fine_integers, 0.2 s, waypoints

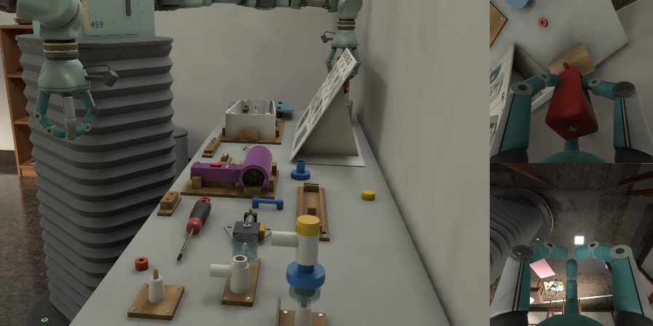R 404 -279 150, 0 0 -100, 16 -99 0, 13, tips 0 -15 133, 13 7 132, -13 8 133. L 306 762 167, 0 0 -100, -47 88 0, 41, tips 0 27 145, 26 -13 146, -26 -14 146. Base. Camera 1286 -687 396, -67 67 -31, 70 71 1
40359,-27934,14974,31317,2447,6,1339,0,-1473,13260,1260,713,13206,-1268,778,13271,30646,76247,16738,7648,-30459,12,4108,0,2717,14502,2591,-1338,14592,-2592,-1364,14592,0,0,0

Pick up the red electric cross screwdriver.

40355,-27938,14970,31318,2446,3,1319,0,-1414,13248,1246,713,13211,-1274,791,13265,30704,76176,16951,7647,-30462,-5,2635,0,950,13694,-309,-37,13093,132,-16,13159,-2,13,-1
